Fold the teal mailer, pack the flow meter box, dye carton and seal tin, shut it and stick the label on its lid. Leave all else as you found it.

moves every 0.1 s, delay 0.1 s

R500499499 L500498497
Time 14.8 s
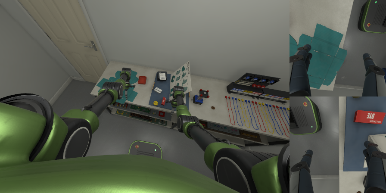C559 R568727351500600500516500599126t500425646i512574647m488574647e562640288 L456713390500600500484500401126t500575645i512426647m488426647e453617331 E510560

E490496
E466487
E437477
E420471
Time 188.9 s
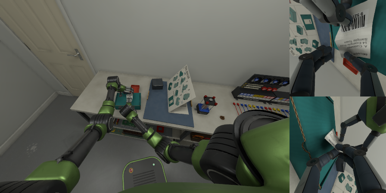C551 R465679384494529595498404529000t500495644i512503645m488503645e531652277 L466676404571568520429569516030t500524645i512477647m488477647e442624304 E488552

R501496501t500497500i500503500m500503500 L497508497
R501497503t500496500i500504500m500504500 L498509497
R501498504t500491500i500510500m500510500 L499510497
R500499504t500489502i500509501m500510501 L500510498
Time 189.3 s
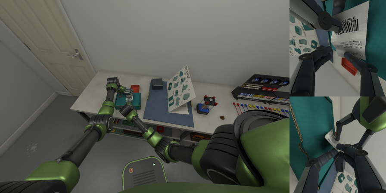C551 R465678385494529595498404529000t500492644i512505645m488505646e531651277 L465679404571568519429569516030t500524645i512477647m488477647e442625303 E488552

R500499504t500489502i500508501 L500510498
R500499503t500491502 L501510498
L501510498
L501510498
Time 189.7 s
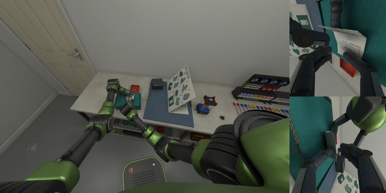C551 R465678387494529595498404529019t500478646i512515646m488515646e530651278 L465683404571568520429569516027t500521644i512477647m488477647e442625304 E488552

Rt500499500 L502509498t500505502
Rt500501500 L502508498499500500500t500507503
Rt500502500 Lt500510503
Lt500512504
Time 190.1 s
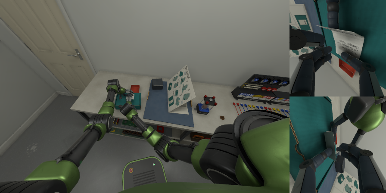C551 R465678387494529595498404529020t500477646i512515646m488515646e530651279 L464684405570568520429568516022t500516643i512477647m488477647e442624305 E488552

Rt500502499 L504506497499500500500t500514504
Rt500502499 Lt500516504
Rt500503499 Lt500517504
Rt500502500 Lt500518505
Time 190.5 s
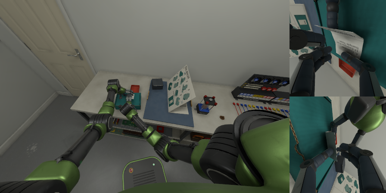C551 R465678387494529595498404529018t500480645i512515646m488515646e530651279 L464684405570569520428568516023t500517643i512477647m488477647e442624305 E488552

Lt500519505
R501500500500501500500 Lt500521505
Lt500521504
Lt500522504
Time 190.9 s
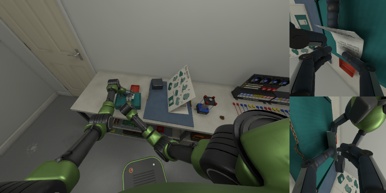C551 R465678388495529596498404529016t500482645i512515646m488515646e530651280 L464683405570569520428568516025t500519644i512477647m488477647e442624305 E488552

Lt500523504
L502510497t500524504
Lt500525504
Rt500500501 L502512497t500526504
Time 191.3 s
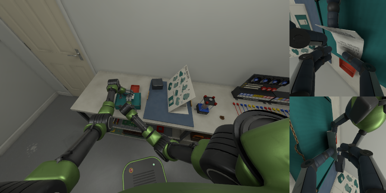C551 R465678388495529596498404529016t500482645i512515646m488515646e530651280 L464683405570569520429568516025t500519644i512477647m488477647e442624305 E488552

L502513497
R501500499 Lt500528503
R501500498 Lt500529503
R500501494 Lt500530503
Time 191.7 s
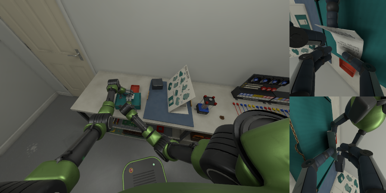C551 R465678388495529596498404529016t500482646i512515646m488515646e530651280 L464683406570569520429568516025t500519644i512477647m488477647e442624306 E488552

R500501492 Lt500531504
R500501488t500501499 Lt500532504
R501500486t500502499 Lt500533503
R501501484 Lt500534503
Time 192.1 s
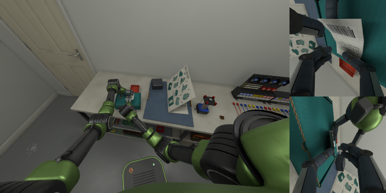C551 R465678385495529596498404529016t500482646i512515646m488515646e530651279 L464683406570569520428568516025t500519644i512477647m488477647e441624306 E488552

R500501482 Lt500535503
R499501478 Lt500535503
R500501476 Lt500536503
R500501478
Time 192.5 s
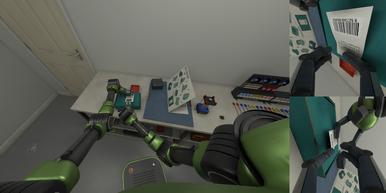C551 R465678377495529596498404529015t500483645i512515646m488515646e533653275 L464683406570569520429568516026t500520644i512477647m488477647e441623306 E488552

R500502483
R500501491 Lt500536502
hold
R500501500
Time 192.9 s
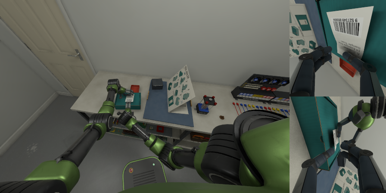C551 R465678371495529596498404529015t500483645i512515646m488515646e535654271 L464683406570568520429568516027t500521644i512477647m488477647e441623306 E488552

hold
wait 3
R499501503
R499502503
hold
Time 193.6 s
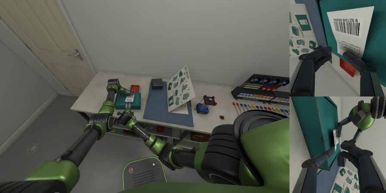C551 R465678371495529596498404529015t500483645i512515646m488515646e535654271 L464683406570568520429568516027t500521644i512477647m488477647e441623306 E488552

hold
hold
R519495492t500494500i500506500m500507500 L501502497
R539489483499498500500t500486500i500515500m500515500 L501491494499500501500
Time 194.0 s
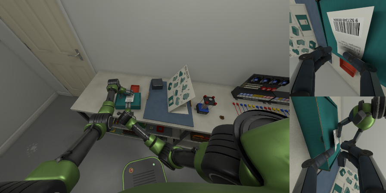C551 R465679372495529596498404529015t500483645i512515646m488515647e535654272 L465683406570568520429568516027t500522644i512477647m488477647e441623306 E488552

R559485482496490499500t500479500i500522500m500522500 L503488480500503507500
R567483487493482497500 L506491465502506513500
R572483491490475496500 L506504465502506512500t500517500
R573483493489471496500 L504514477t500508500
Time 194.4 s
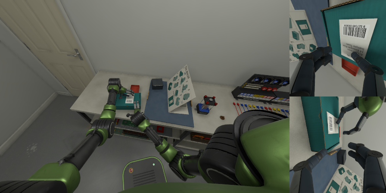C551 R485674365482535592492406534055t500463646i512536647m488536647e549656260 L466678398564575519423561520052t500546647i512477647m488477647e444630299 E488552

R572483495489470496500 L501522489499502502500t500502501
R567485497490471496500 L500526494t500499501
R546490499493480497500 L501525494t500496501
R523496500 L504521493t500497501
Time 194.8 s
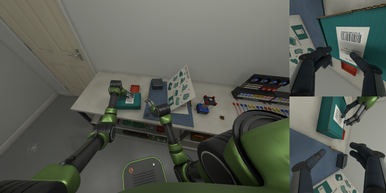C551 R510668364454548574474412540060t500461645i512538646m488538647e554656252 L465680397560578520420555524044t500538647i512477647m488477647e445634296 E488552

R506500501499497499500 L506508493t500499501
L506496490t500502501
L504490477
R500499499 L502491465t500501501
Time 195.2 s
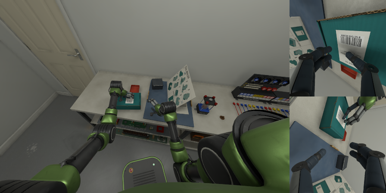C551 R513668363450550571471413541060t500461645i512538646m488538647e553656252 L466681394561578517421557523036t500530647i512477647m488477647e445634294 E488552

L500500468t500496499
L499511480t500494499
L499517493t500494498
L499517499
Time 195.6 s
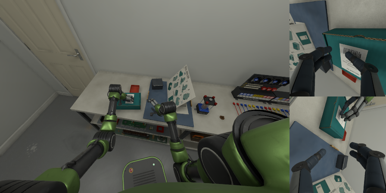C551 R513668363450550571471413540060t500461645i512538646m488538647e553656252 L467682385562577517422558522033t500527646i512477647m488477647e445641286 E488552

L500512500
L501507499
L502495498t500506503
L505485498t500508503
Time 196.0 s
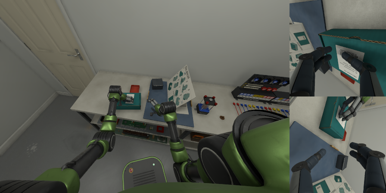C551 R513668363450550571471413540060t500461645i512538646m488538647e553656252 L466684385562577517421558522024t500518643i512477647m488477647e445641285 E488552

L514483498t500508503
L522487499t500503501
L520500498t500499500
L511510499t500498499
